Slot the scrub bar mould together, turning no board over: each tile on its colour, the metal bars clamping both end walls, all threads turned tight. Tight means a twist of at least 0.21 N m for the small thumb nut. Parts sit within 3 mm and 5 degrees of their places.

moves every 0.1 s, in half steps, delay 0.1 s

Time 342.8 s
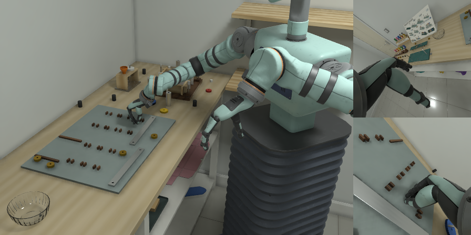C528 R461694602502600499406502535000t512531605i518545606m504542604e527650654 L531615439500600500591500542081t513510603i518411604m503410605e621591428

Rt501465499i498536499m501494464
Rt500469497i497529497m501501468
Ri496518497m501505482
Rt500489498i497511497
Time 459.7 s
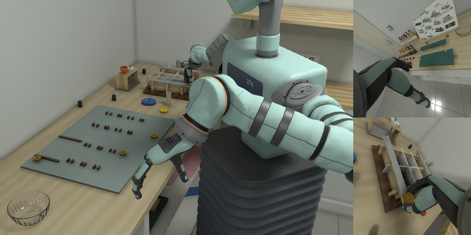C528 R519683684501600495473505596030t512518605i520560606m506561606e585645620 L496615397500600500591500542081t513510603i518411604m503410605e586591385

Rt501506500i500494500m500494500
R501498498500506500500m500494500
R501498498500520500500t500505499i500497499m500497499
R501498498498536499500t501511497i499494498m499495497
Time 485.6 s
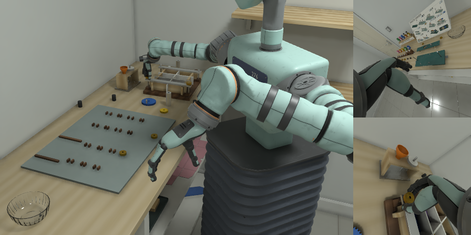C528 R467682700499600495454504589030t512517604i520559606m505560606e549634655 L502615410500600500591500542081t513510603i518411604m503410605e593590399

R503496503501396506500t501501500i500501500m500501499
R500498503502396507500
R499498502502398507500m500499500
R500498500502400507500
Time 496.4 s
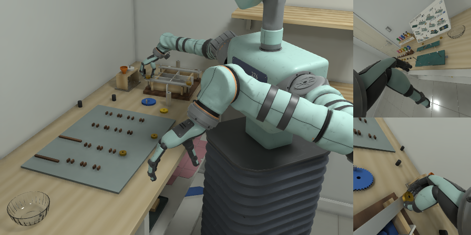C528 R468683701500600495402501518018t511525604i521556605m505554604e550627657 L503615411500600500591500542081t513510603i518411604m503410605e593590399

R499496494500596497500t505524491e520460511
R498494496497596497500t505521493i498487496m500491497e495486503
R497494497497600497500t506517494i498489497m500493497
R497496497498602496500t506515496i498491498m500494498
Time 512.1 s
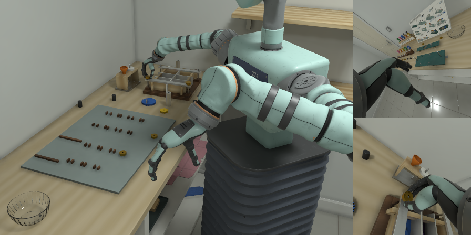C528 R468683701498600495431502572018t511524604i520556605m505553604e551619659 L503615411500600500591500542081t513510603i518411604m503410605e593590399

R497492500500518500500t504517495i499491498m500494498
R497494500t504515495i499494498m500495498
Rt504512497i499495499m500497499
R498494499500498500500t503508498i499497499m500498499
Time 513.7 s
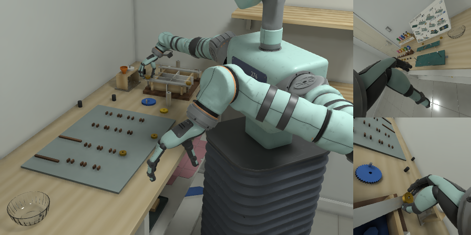C528 R467683701498600494405496469031t512517604i520561605m505561605e528628654 L502615411500600500591500542081t513510603i518411604m503410605e593590399

Rt500501500i500498500m500499500
Rt500505500i500495500m500496500
R500496500500504500500i500495500
R498496499501518498500t500504500i500495500m500496500
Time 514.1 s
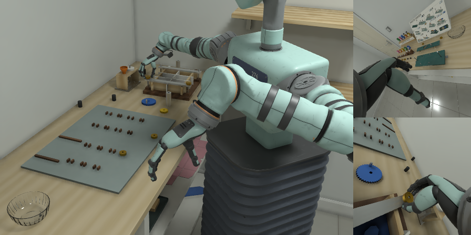C528 R467683701498600495405496470024t512521604i520557605m505558605e529629654 L502615411500600500591500542081t513510603i518411604m503410605e593590399

R501496498501534498500t500499500i500499500m500496500
R504496498498558499500t501512497i499494498m500496499
R504496498497582497500t504527491i498488496m499490496
R504496498498592496500t505534485i497484494m499487494
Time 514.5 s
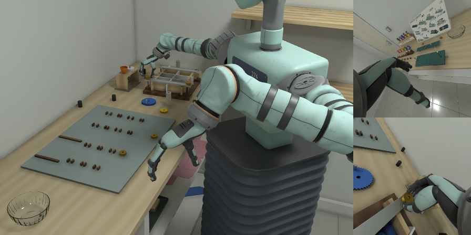C528 R467683701499600495401500513019t511523604i520555605m505554604e546629657 L503615411500600500591500542081t513510603i518411604m503410605e593590399

R500496497498592499500t505529488m500489495
R498496496498592499500t505527489e511452512
R498496496497592497500t505524491i498485495m500491496
R498496499497594497500t506520493i499488496m499492497
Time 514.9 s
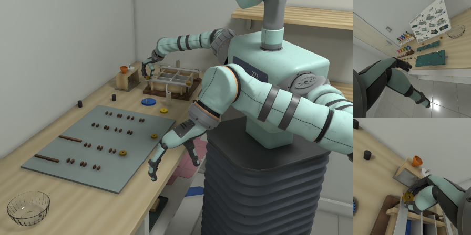C528 R468683701498600495432503574018t509524604i520555605m505554604e550618659 L503615411500600500591500542081t513510603i518411604m503410605e593590399

R498496499498596496500t506517495i499490497m499494498
R498496499499598494500t506514496i499491498m500495499
R497496500498598493500t505513497i498492498m500496499
R497496500497598495500t505512497i498493498
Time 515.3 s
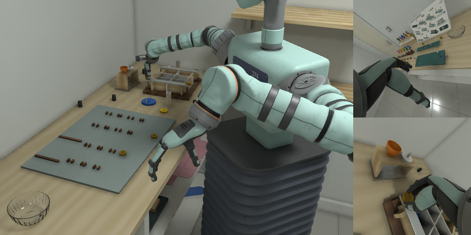C528 R468683701498600495499505600019t510523604i521555605m505554604e538617659 L503615410500600500591500542081t513510603i518411604m503410605e593590399

R497496500497600495500t505511497m500497499
R497496500497594495500m500498499
R497494500497584495500t505513497
R498494499498560496500t506516496i499493498m500497499
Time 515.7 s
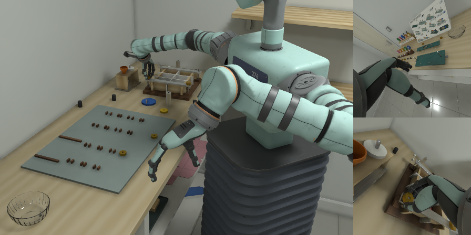C528 R468683701497600495564505577020t510522604i520554605m505554604e519621653 L503615410500600500591500542081t513510603i518411604m503410605e593590399

R498496499500526497500t507518495i499491498m500495498
R498496499498506499500t507518495m500494498
hold
R500496500t506515495
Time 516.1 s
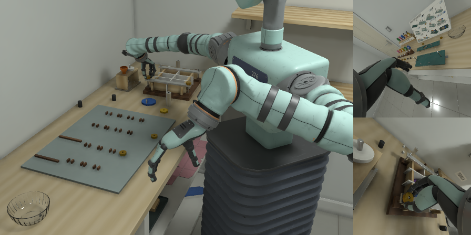C528 R467683701498600496572504569019t510523604i520555605m504554604e515623651 L503615410500600500591500542081t513510603i518411604m503410605e593590399

R500496500499490502500t503507498i499495499m500497499
R500496500499474502500t499500500i500501500m500501500
R500496500497448503500t500499500
R500496500499420504500t500499500i500502500m500502500
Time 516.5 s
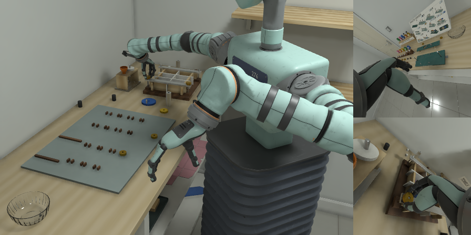C528 R467683701498600496555504583022t510521604i520556606m504555605e522620654 L502615410500600500591500542081t513510603i518411604m503410605e593590399

R503496500501406506500t500498500i500502500m500502500
R503496497501402506500t500497500i500503500m500503500
R503496497501400506500t500497500i500503500m500504500
R503496500501400506500i500503500m500502500
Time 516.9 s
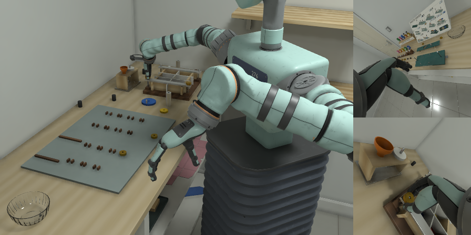C528 R467683701498600495484504599028t510518604i520559606m504559605e541616659 L503615411500600500591500542081t513510603i518411604m503410605e593590399

R502496501501400506500t501499500
R502496501501400506500t502500500m501500500
R503496503501402506500e533530494
R503496503499404507500t502500500m501501501
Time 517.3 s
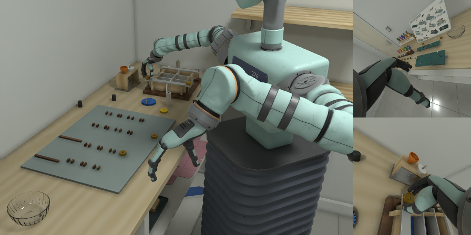C528 R467683701499600495420502560030t511518604i520561606m505560605e551619659 L503615411500600500591500542081t513510603i518411604m503410605e593590399

R502498501499404507500
R500498500502402507500
R500498500503408505500
R501498498502420504500
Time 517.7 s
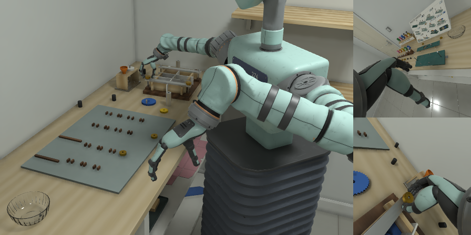C528 R467683701498600495400498493031t512518604i520561606m505561606e541630656 L503615411500600500591500542081t513510603i518411604m503410605e593590399

R500496497502446504500
R500494497502476501500
R504494498
hold
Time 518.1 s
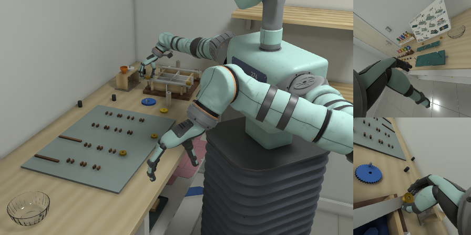C528 R467683701497600495405496469031t512518604i520561606m505561606e530629654 L502615411500600500591500542081t513510603i518411604m503410605e593590399

hold
R500496500500502500500t500505500i500494500m500494500
R500496500500506500500
R501496498501520498500t500505500i500494500m500494500
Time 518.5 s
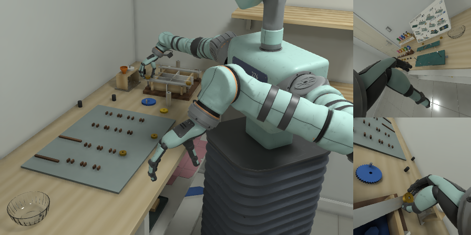C528 R467683701498600495404496471024t513520605i520557606m505557606e531629654 L502615411500600500591500542081t513510603i518411604m503410605e593590399

R501496498500538497500i500498499m500498499
R503496500498562499500t502512497i499494498m500495498
R503496500498584496500t503521493i499491497m499492496
R503496497498594496500t504524492i498489497m499491496
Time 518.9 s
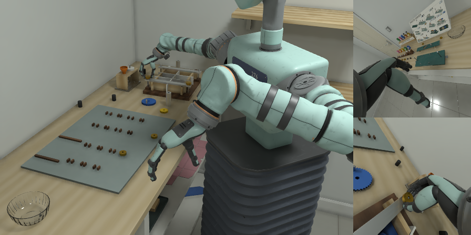C528 R467683701499600495401500516020t511522604i520555605m505554605e547628657 L503615411500600500591500542081t513510603i518411604m503410605e593590399

R501496496498594499500i498488496m499490496
R501496496498592499500t504521493e507452511
R500496497497592497500t505519494i499489497m500492497
R498496499498594496500t505517495
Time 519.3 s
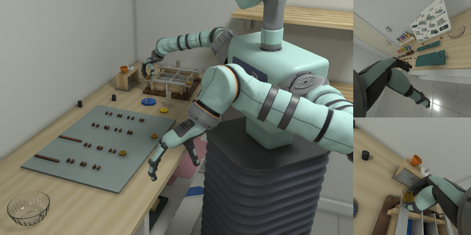C528 R468683701498600494435503576019t510523604i520555605m504554605e550617660 L503615411500600500591500542081t513510603i518411604m503410605e593590399

R500496497499596494500t505516495i499490497m501493497
R498496499499598494500t505515496i499491498m500493498
R498496499497598495500t505513496i498492498m500494498
R497494497497598495500
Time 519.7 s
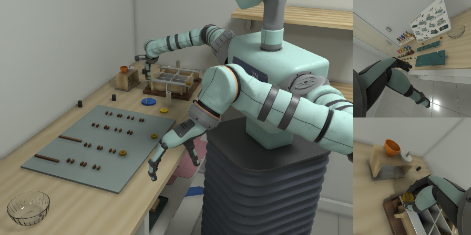C528 R468683701497600495494505600019t511523604i521555605m505554605e541616659 L503615411500600500591500542081t513510603i518411604m503410605e593590399

R498496499498598493500t504512497
R497496500498592493500m500495499
R497494500497582495500t504513497
R498494499498552496500
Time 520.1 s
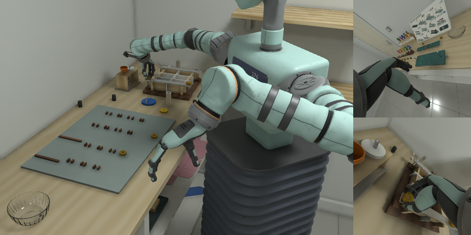C528 R468683701497600495560505580020t511522604i519555605m505554605e522619654 L503615410500600500591500542081t513510603i518411604m503410605e593590399

R500496497498520499500
hold
Rt505512497i499493498
R503498500500500500500t504511497m500496498
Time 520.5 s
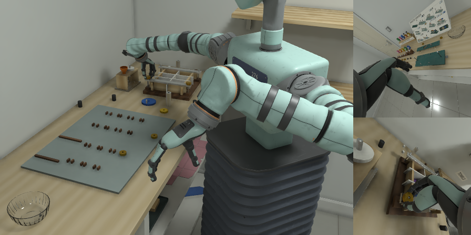C528 R468683701498600496572505569020t512522604i519555605m505554605e516621651 L503615410500600500591500542081t513510603i518411604m503410605e593590399

hold
R500496500
hold
Ri500494498
R500496500497490500500t502505499i500497499m500498499
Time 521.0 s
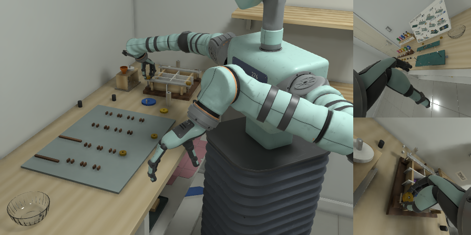C528 R468683701498600496572504569020t512522604i519555605m505554605e516621651 L502615410500600500591500542081t513510603i518411604m503410605e593590399

R500496500499474502500t501500500i499500500m500501500
R500496500500448503500t500499500i499501500
R500496500499418504500t500498500i500502500m500502500
R500496500501400506500t500498500i500502500m500502500
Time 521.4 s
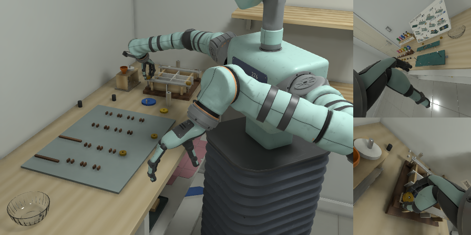C528 R467683701498600496548505587023t513521604i519557605m505555605e527616656 L502615410500600500591500542081t513510603i518411604m503410605e593590399

R501494498501396506500t500496500i500503500m500503500
R501494498501396506500t500497500m500503500
R503496500502396507500
R503498500502400507500
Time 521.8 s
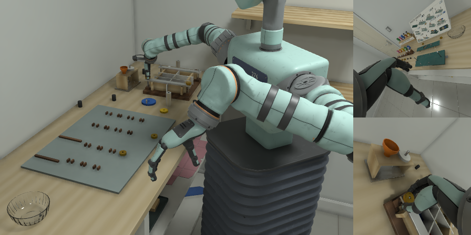C528 R467683701499600495471504596029t512517604i519560605m505559605e545614660 L503615411500600500591500542081t513510603i518411604m503410605e593590399

R504498501501406506500
R503498503501410506500
R502496504501412506500t500501500i501500500
R500498503501410506500
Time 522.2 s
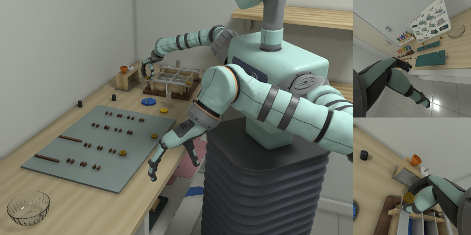C528 R467683701499600495420502559030t512517604i519560605m505560605e551617660 L503615411500600500591500542081t513510603i518411604m503410605e593590399

R502500501501402506500m501501500
R501500498501400506500
R499498494503424505500
R500496497503452503500
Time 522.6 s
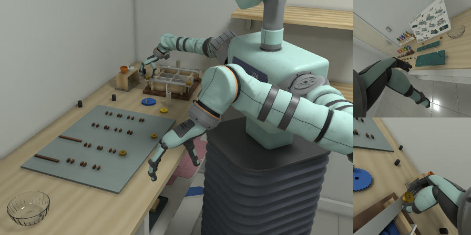C528 R468683701498600494400498492030t512518604i520560605m505560605e540630656 L503615411500600500591500542081t513510603i518411604m503410605e593590399

R502494501502464501500
R501494498502470501500
R504494495501484498500e430472484
hold
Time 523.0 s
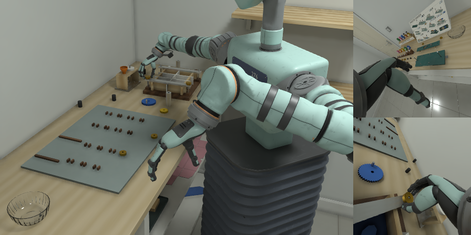C528 R467683701497600495408495460030t513518604i520560605m506561605e519624652 L502615411500600500591500542081t513510603i518411604m503410605e593590399

R503496500501500498500
hold
hold
R503496500500502500500t500504500i500496500m500496500e510508503
